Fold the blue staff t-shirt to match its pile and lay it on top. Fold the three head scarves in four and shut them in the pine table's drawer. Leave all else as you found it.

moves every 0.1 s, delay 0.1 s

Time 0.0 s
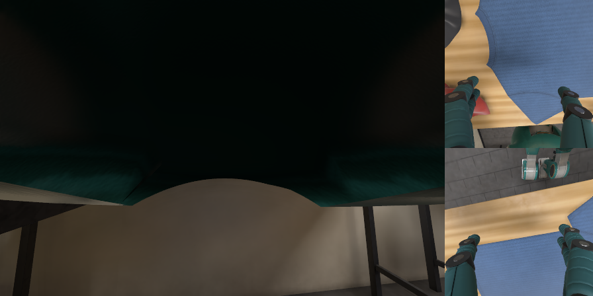C494 R552460306499600501400499501126t500425646i512574647m488574647e617434283 L461452348499600500600501499126t500575645i512426647m488426647e414428302 E501494

hold
R500499500 L500499500
R500495500e499499503 L500495499e500495499
R500491499e499497505 L500490499e501490497
R500488499e499493504 L500487499e501486497
R500484499e498489502 L500485499e502484497
R500480500501500500500e498486502 L500480500501500500500e503481496
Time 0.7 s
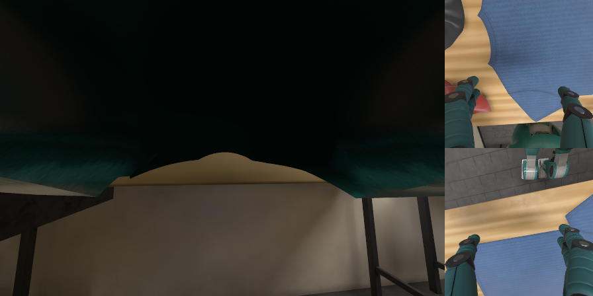C494 R553460306499600501400499501126t500425646i512574647m488574647e616436285 L461452348499600500600501499126t500575645i512426647m488426647e414428301 E501494

R500478500e497484502 L500478500e504479496
R500475500e496481501 L500475500e505478496
R500476500e497480499 L500476500e505479497
R500480500e499480497 L500480500e503480497
R500480500e499479496 L500480500e503479497
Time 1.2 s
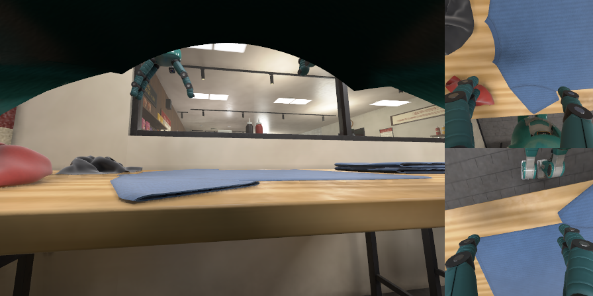C494 R552458306499600502400499501126t500425646i512574647m488574647e615438285 L461449348499600501600501499126t500575645i512426647m488426647e416427299 E501494

R500479500e499479496 L500479500e503479497
R500479500e499479497 L500479500e503479497
R500479500e499479497 L500480500e503479497
R500479500e499479496 L500479500e504479497
R500480500e499480497 L500480500e504480497
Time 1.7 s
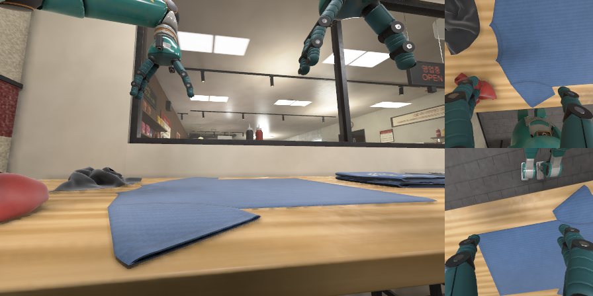C494 R553458305499600502400499501126t500425646i512574647m488574647e614437283 L461449347499600501600501499126t500575645i512426647m488426647e418427297 E501494

R500481500e499481497 L500481500e503480497
R500481500e499481497 L500481501e503480497
R500481500e499480497 L500481500e503481497
R500481500e499481497 L500480500e503481497
R500481500e499481498 L500480500e503481497
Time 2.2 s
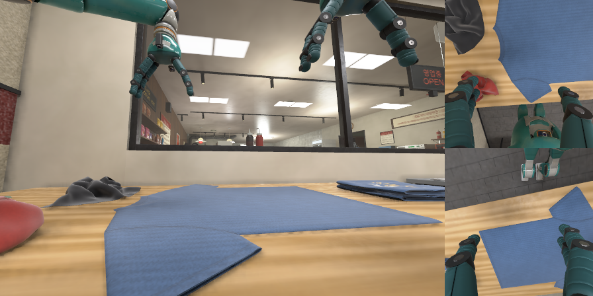C494 R553457305499600502400499501126t500425646i512574647m488574647e613436280 L461448347499600501600501499126t500575645i512426647m488426647e420426295 E501494

R500481500e499480497 L500481500e502480497
R500479500e499479497 L500479500e502479497
R500477499e499478497 L500477499e503478497
R500476499501500500500e499476496 L500476499501500500500e503477496
R500478499e499477496 L500477499e504478496
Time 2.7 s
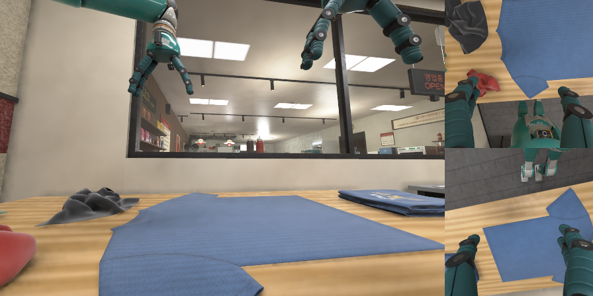C494 R553457303499600502400499501126t500425646i512574647m488574647e613436277 L461448345499600501600501499126t500575645i512426647m488426647e422426292 E501494

R500480500e499480497 L500480500e504480496
R500480500e499480497 L500480500e504480496
R500478499e498478495 L500478499e505478495
R500478499e498478494 L500478499e505478494
R500479499501500500500e498479495 L500479499e506478494
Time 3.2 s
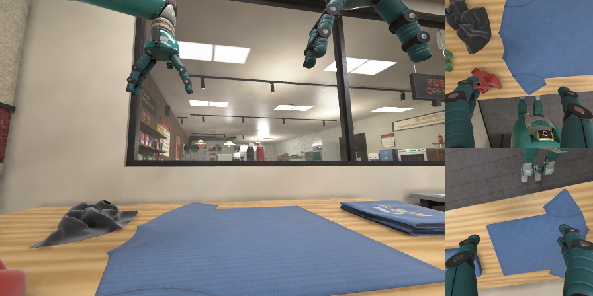C494 R552458301499600502400499501126t500425646i512574647m488574647e612437273 L461449343499600502600501499126t500575645i512426647m488426647e424427288 E501494

R500479500e498479494 L500479500e508478493
R500478500e497477492 L500478500e510477491
R500479500e496478491 L500480500e513478490
R500482500e496481491 L500483500e517481490
R500487501499500500500e496482490 L500488501e521485490
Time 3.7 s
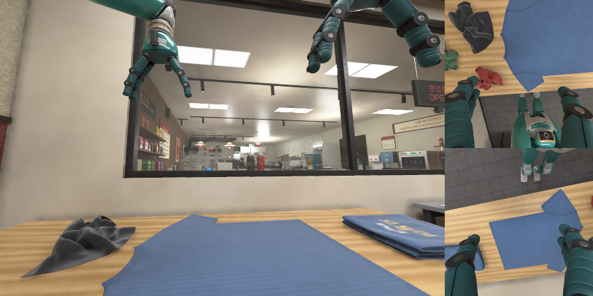C494 R552462299499600503400499501126t500425646i512574647m488574647e611441268 L461452341500600502600500499126t500575645i512426647m488426647e430430282 E501494

R500490502e496484488 L500491502500500500500e526487489
R500496503499500500500e496491493 L500498503499500500500e527494493
R500501503 L500503504e520500498
R500503503499500500500 L500504504499500501500e510502502
Le502498500
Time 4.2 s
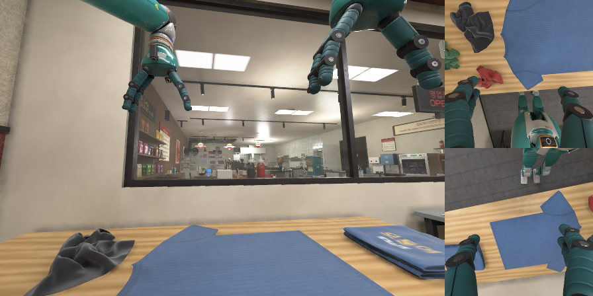C494 R553470300499600500400499501126t500425646i512574647m488574647e608446263 L461462342500600500600500499126t500575645i512426647m488426647e443437278 E501494

hold
hold
hold
E500532
hold
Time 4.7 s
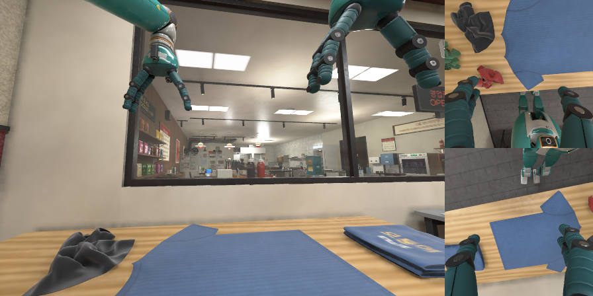C494 R552469300499600500400499501126t500425646i512574647m488574647e608446264 L461460342499600500600501499126t500575645i512426647m488426647e444436278 E501494

hold
hold
hold
hold
E500508
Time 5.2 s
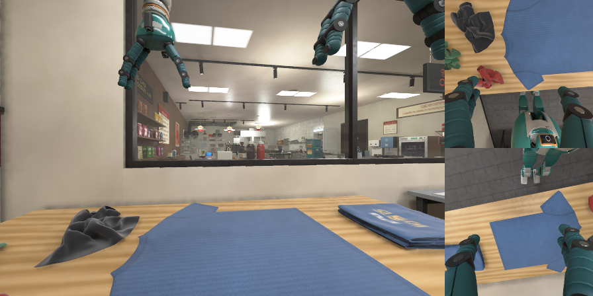C501 R552467299499600500400499501126t500425646i512574647m488574647e608443263 L461458341499600500600501499126t500575645i512426647m488426647e444434278 E501500

E499532
E498564
E497593
E497607
E498600
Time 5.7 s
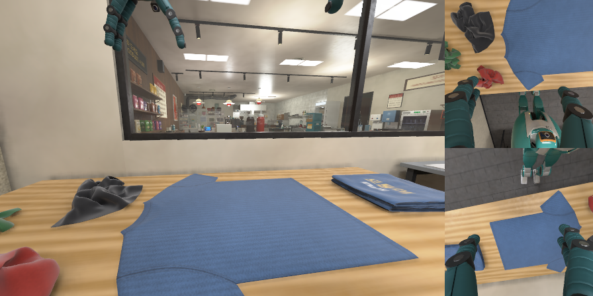C513 R552462299499600500400499500126t500425646i512574647m488574647e608438263 L460453340499600500600501499126t500575645i512426647m488426647e443429277 E501513

E498575
hold
hold
hold
L500500500
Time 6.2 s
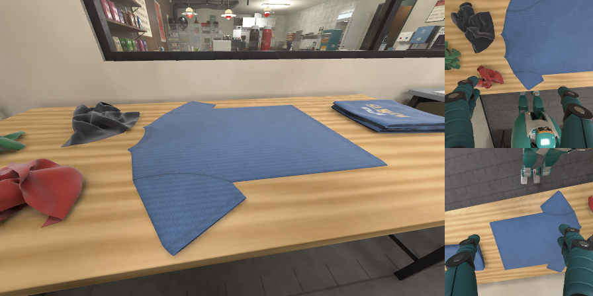C535 R551453301499600500400499499126t500425646i512574647m488574647e608430265 L459445342499600500600501500126t500575645i512426647m488426647e443421277 E500535

hold
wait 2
E507499
E529497
E561494
E593490
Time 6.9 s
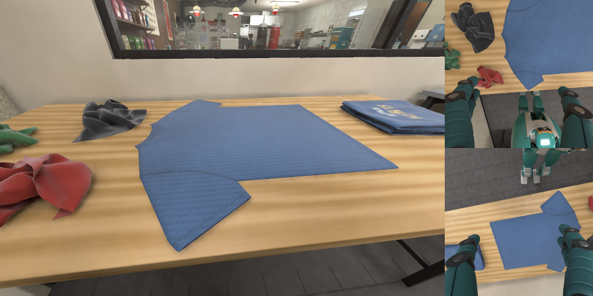C535 R556453298499600501400499506126t500425646i512574647m488574647e610430258 L467445344499600500600501494126t500575645i512426647m488426647e446421281 E504535

E616487
E624486
E614488
E588491
E552494
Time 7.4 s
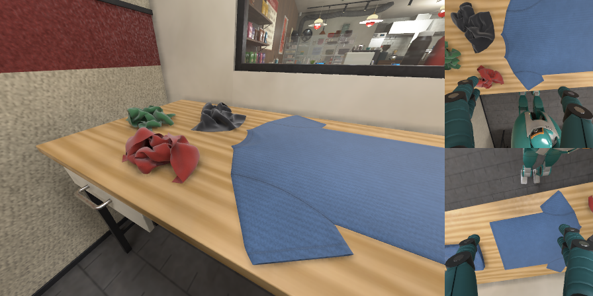C531 R585455254500600501421499562126t500425646i512574647m488574647e607432191 L538446343499600500578501438126t500575645i512426647m488426647e485422303 E538531

hold
hold
hold
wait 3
E498500
E485500
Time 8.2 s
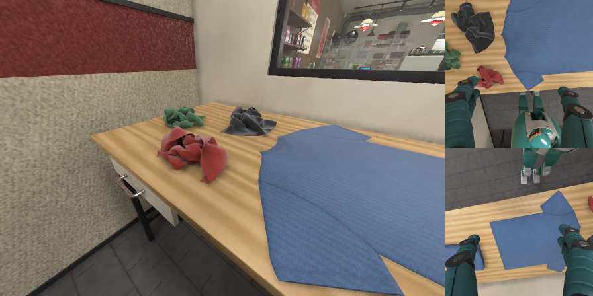C531 R587455243500600501430499571126t500425646i512574647m488574647e601432178 L552447338499600501570501429126t500575645i512426647m488426647e495423305 E546530

E461500
E431500
E402500
E376500
E356500
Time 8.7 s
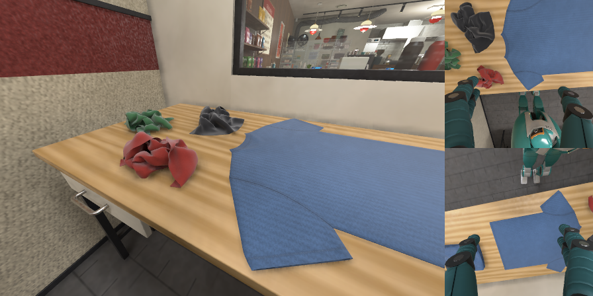C531 R579455269500600501411499546126t500425646i512574647m488574647e612432212 L516447348499600500589501454126t500575645i512426647m488426647e471423299 E527530

E345500
E341500
E346500
E358500
E378500
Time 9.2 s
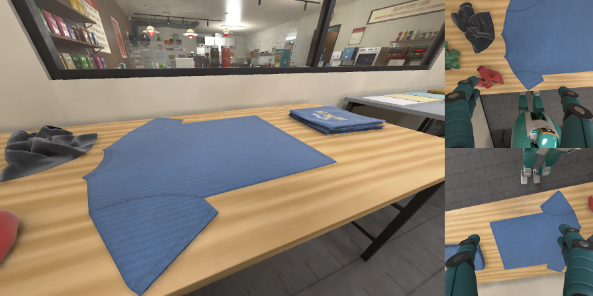C531 R529455311499600500404499472126t500425646i512574647m488574647e594432293 L430447325499600500596501528126t500575645i512426647m488426647e432423259 E484530

E404500
E436500
hold
hold
hold
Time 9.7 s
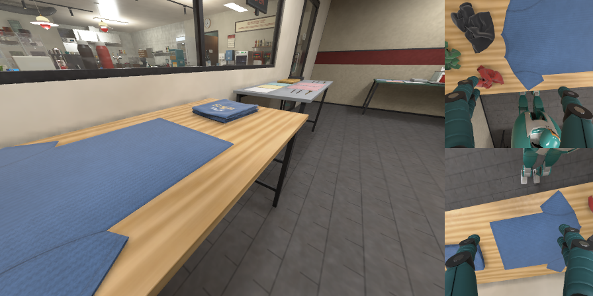C531 R486455315499600500430499429126t500425646i512574647m488574647e552432329 L392447278499600499571501571126t500575645i512426647m488426647e426423221 E455530

hold
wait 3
B500499500
B500496501
B500491503
B500486505
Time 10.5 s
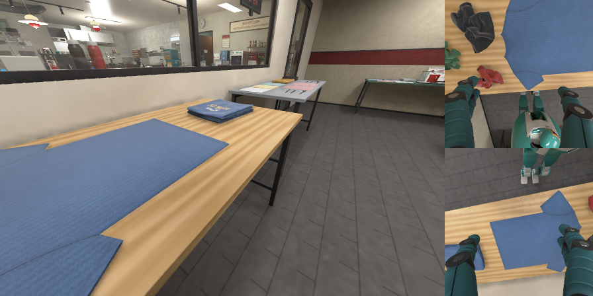C530 R485455314499600500431499428126t500425646i512574647m488574647e550432330 L392447277500600499570501572126t500575645i512426647m488426647e426423220 E454530

B500482506
B500478508
B500474509
B499470510
B499468511
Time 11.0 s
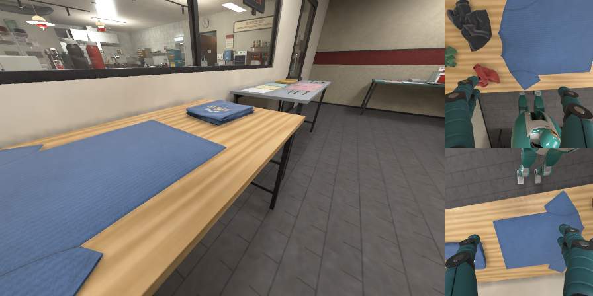C530 R485455314499600500431499428126t500425646i512574647m488574647e550432330 L392447277500600499570501572126t500575645i512426647m488426647e426423220 E454530

B500466512
B500465512
B500464512
B500464512
B500464512
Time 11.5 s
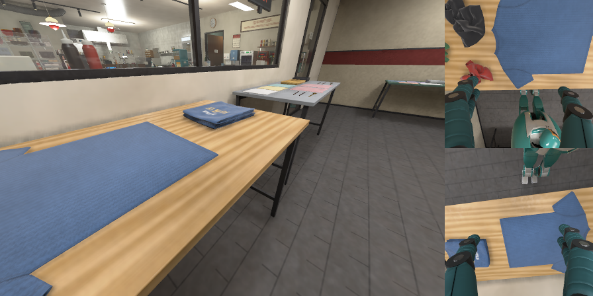C531 R485455314499600500431499428126t500425646i512574647m488574647e551432332 L392447277499600499570501572126t500575645i512426647m488426647e428423221 E454530

B500465512
B500467511
B499470510
B499473509
B500477508
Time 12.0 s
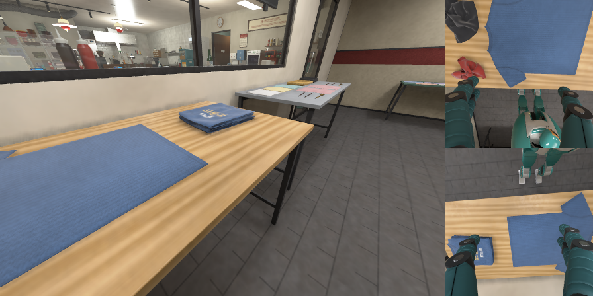C531 R485455315499600500431499428126t500425646i512574647m488574647e550432330 L392447277499600499570501572126t500575645i512426647m488426647e426422220 E454530

B500481506
B500485505
B500489504
B500494502
hold
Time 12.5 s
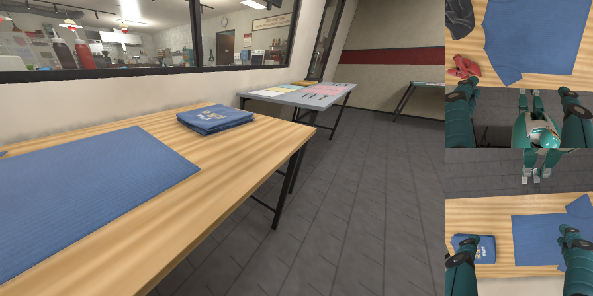C531 R485455315499600500431499428126t500425646i512574647m488574647e550432330 L392447277499600499570501572126t500575645i512426647m488426647e426423220 E454530

hold
hold
hold
hold
hold
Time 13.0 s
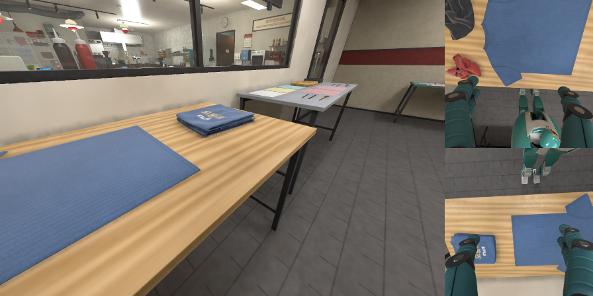C531 R485455314499600500431499428126t500425646i512574647m488574647e550432330 L392447277499600499570501572126t500575645i512426647m488426647e426423220 E454530

hold
hold
R499504501 L499504501
R497513503499500499500e496510507 L497515503499500499500e484510497
R497522504498500498500e493520513 L496526504498500498500e470518492
